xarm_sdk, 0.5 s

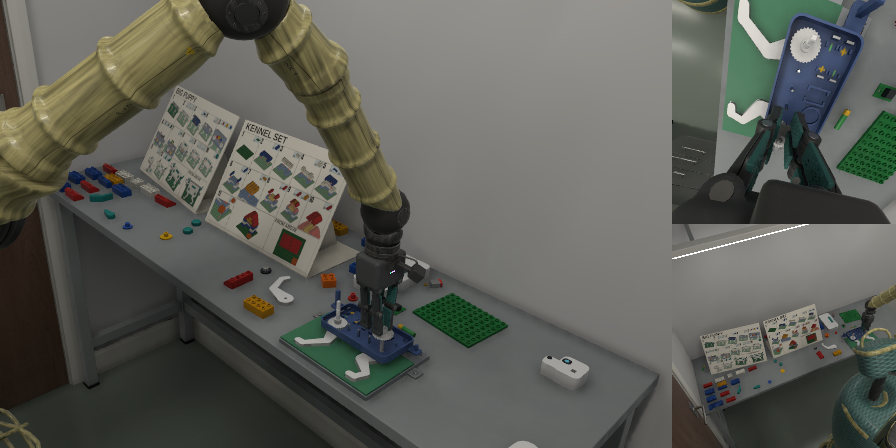R 509 -701 87, 0 1 -100, 95 -32 0, 15. Base. Camera -466 -1082 781, 81 40 -43, 45 -89 3
arm.set_servo_cartesian([509.1, -700.6, 86.8, -180.0, -0.3, 71.4])
arm.set_gripper_position(110)
base.move(0.0, 0.0, 0.0)

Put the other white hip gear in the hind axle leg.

arm.set_servo_cartesian([509.3, -700.5, 74.8, -179.8, -0.1, 71.4])
arm.set_gripper_position(65)
base.move(0.1, 0.0, 0.0)
